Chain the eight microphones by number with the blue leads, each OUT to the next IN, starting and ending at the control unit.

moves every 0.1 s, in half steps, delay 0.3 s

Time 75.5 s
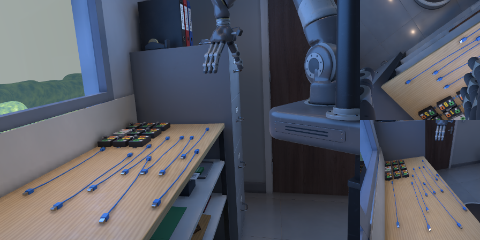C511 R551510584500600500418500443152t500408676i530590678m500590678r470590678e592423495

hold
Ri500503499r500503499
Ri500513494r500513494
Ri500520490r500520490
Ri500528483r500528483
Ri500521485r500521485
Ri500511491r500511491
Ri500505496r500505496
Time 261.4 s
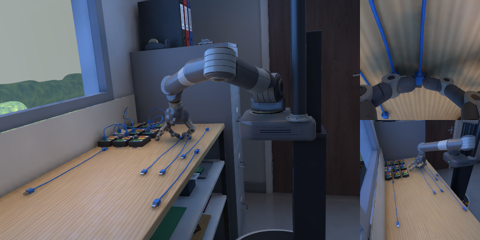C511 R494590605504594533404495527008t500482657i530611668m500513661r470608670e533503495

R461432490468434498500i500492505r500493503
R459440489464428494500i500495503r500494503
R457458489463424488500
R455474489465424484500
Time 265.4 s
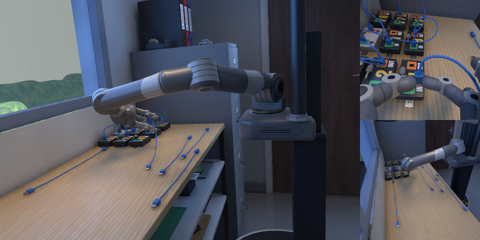C511 R446567584527561575595494470008t500482657i530594677m500513662r470594676e522504506

R531498458441506510500t500522486m500465472e529406550
R529504460443506510500t500523485m500463470e526410562
R529516460443508510500e522418569
R530530462443508508500
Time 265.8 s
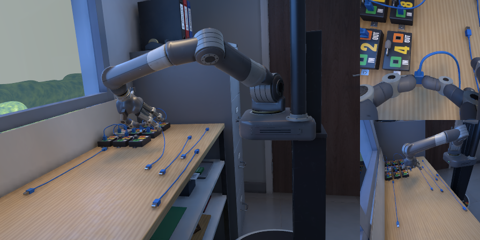C511 R454567573522591536595489470008t500482658i530594677m500513662r470594676e529482514

R530552462443508508500
R528568462447508509500
R524574467453508509500
R522570473459508507500
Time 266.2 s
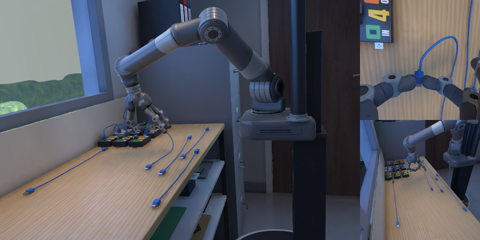C511 R459573564515599500594485471007t500482658i530594677m500513663r470594676e533468527

R515558483472506504500
R509542491482504503500
R504528496
R504518500
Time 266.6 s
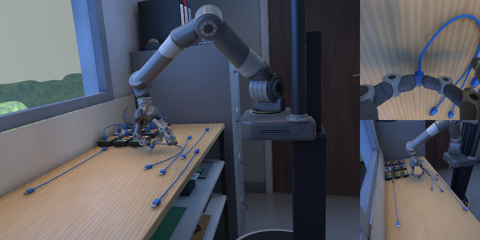C511 R464589555508594466594481471007t500482658i530594677m500513663r470594676e528468536

hold
hold
Rt500515491m500473482
R502516500t500504498m500492497
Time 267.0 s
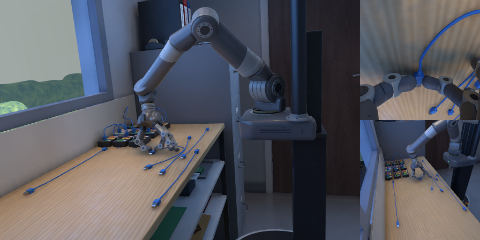C511 R465591555506592462594482470008t500482658i530594677m500513662r470594676e527468538

Rt500499500m500501500
R502512500t500497500m500502500
R502502502t500496500m500504501
R502488502500500500500t500494500i500504498m500507501r500504498
R502474502502500504500t500487500i500516491m500515499r500516492
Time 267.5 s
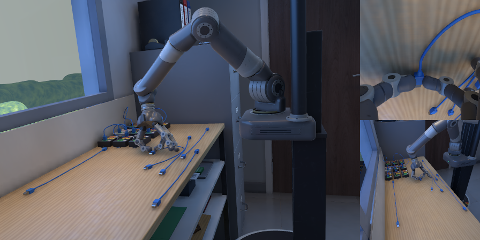C511 R465591554507592462594481471010t500481658i530594677m500514661r470594676e527468538

R502470500503500510500i500517491m500514499r500520489
R502480498505500516500t500493500i500516490m500509499r500519488
R502492498507500516500i500515489m500503499r500514489
R500498500503500510500i500512490r500510492
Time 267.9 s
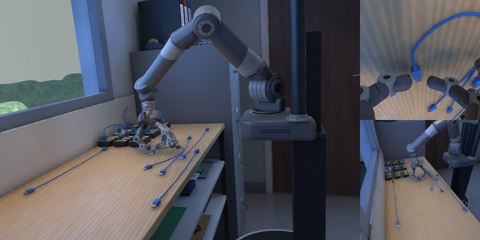C511 R465587555503593463594485470033t500471658i530607670m500527661r470608670e531465538

R500500500i500509493r500507494
Ri500505496
hold
R500502500502498500500t500505500m500496500r500501499
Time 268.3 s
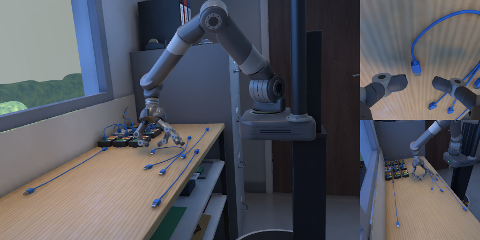C511 R465586554495594465595494470038t500468658i530622659m500530660r470622659e535462537

R498510502500486500500m500495500e486514493
R496520504500476500500t500505500m500495500
R496528506500472500500t500503500m500495500
R498530506500474500500t500503500m500495500
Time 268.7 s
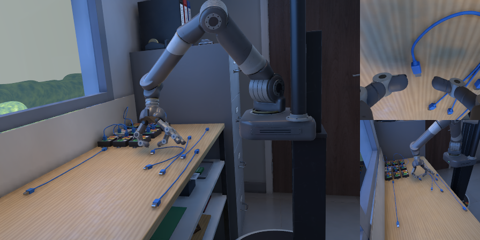C511 R465587554497594466596494474033t500471658i530624657m500527660r470624657e534463536

R498524504500486500500m500495500
R500514500t500503500m500495500
R502506500t500503500m500495500
Rt500503500m500495500
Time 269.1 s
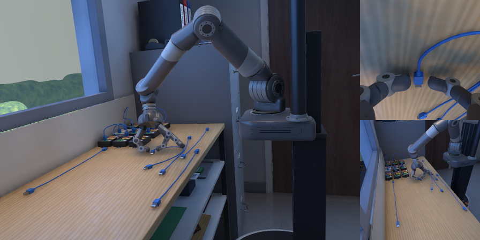C511 R464593556503594466599494491023t500475658i530624657m500521660r470624657e528468536

Rt500504500m500495500
Rm500495500
Rt500500501m500499500
Rt500507497i500496503m500487493r500497503
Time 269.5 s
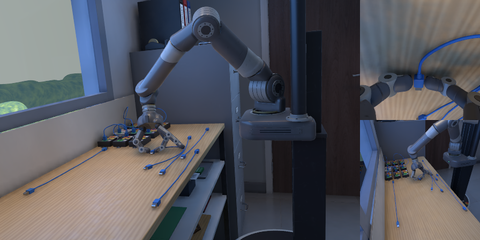C511 R464593556503594466599494491015t500477657i530625657m500515660r470624657e528468536

Rt500516492i500493506m500474483r500494505
Rt500522487i500493506m500466474r500493506
Rt500522487i500493506r500492506
R500496500i500493506r500492506
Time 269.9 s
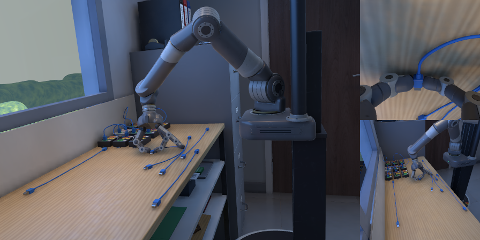C511 R464593556503594466599493491009t500480657i530624657m500512659r470621660e528468536

R500486500500500502500i500493506r500492506
R496468506506500502500t500522487i500492506m500466474r500492505
R491452511516502501500t500521488i500492506m500467476r500492505
R485442521530502498500t500517491i500492506m500471481r500492505
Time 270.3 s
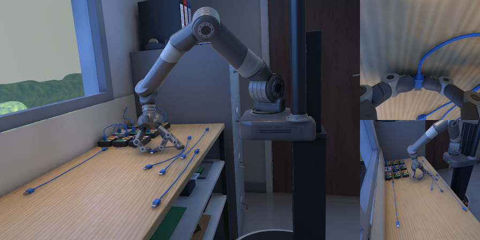C511 R464591556503594467599493491009t500481657i530618662m500513660r470611667e528468536

R480442529542504497500t500514493i500492505m500476485r500492505
R474454536550504495500t500513493i500492505m500477486r500492504
R469468540557504494500t500516492i500492505m500474483r500493504
R467484542561506494500t500518490i500492505m500471480r500495502
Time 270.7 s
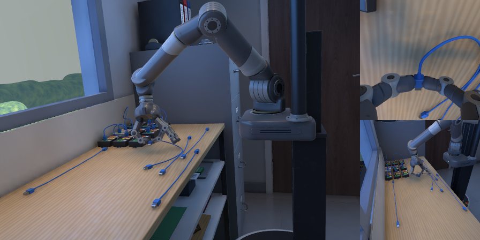C511 R461580561504599486599494488009t500481657i530610668m500513660r470603673e535465530

R467494542561506494500t500520488i500492504m500468476r500496502e481588413
R469498542561504492500t500521486i500496502m500465473e473602422
R469500542561506490500i500497501r500499500
R469498544561506490500t500521487i500497501
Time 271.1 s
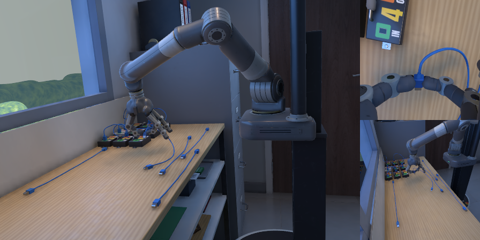C511 R454575572511594533598495481009t500481657i530599675m500513660r470595676e533478513

R469498544561506490500
R469500544559506488500
R471502542557506488500
R476504539551504489500
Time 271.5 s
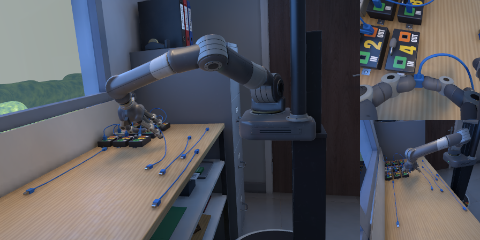C511 R448574581519573566597496476009t500481657i530596676m500513660r470594676e525502503

R480506531543502491500
R487508521529502492500
R493508514514502495500i500498501m500466475
R498504506506500498500t500519489m500469478r500499500
